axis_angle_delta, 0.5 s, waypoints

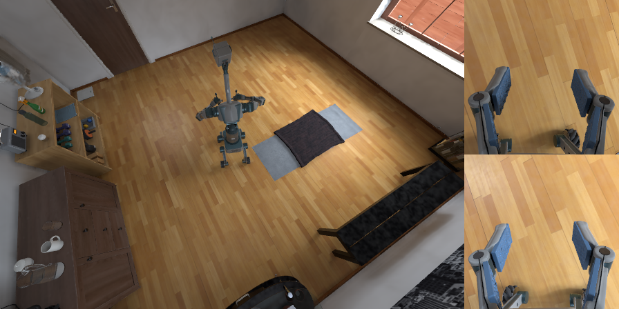R 522 -108 576, 61 17 -77, 0 -98 -22, 67. L 516 93 575, 61 -17 -78, -1 -98 21, 67. Base. Camera -1055 106 2246, 41 -3 -91, -15 -99 -3

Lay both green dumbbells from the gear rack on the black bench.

right position: 0.1 0.1 0.0; rotation: -0.85 0.47 -0.23 0.4
left position: 0.0 0.1 -0.1; rotation: -0.68 -0.61 -0.41 0.4
base: 7.8 8.3 13.3
